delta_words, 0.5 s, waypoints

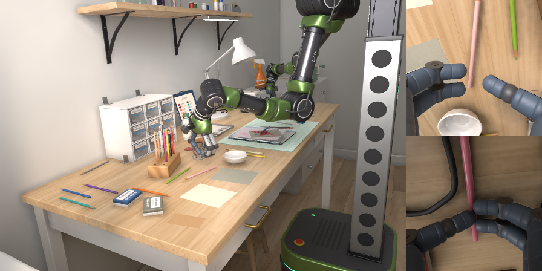R 424 443 2117, 4 100 7, 51 -9 86, 0, tips 0 -7 129, 12 8 130, -12 8 131. L -26 386 1061, 0 100 0, -65 0 76, 17, tips 0 18 129, 12 -16 130, -12 -16 130. Base. Camera 1188, -2 28 96, 100 6 0

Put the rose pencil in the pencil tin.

R right 14 up 28 away 16 tipaway 4 tipright 2 open 1t500513491i500488492m500487492 L right 0 open 1t500500499i500501499m500501499 B500500500
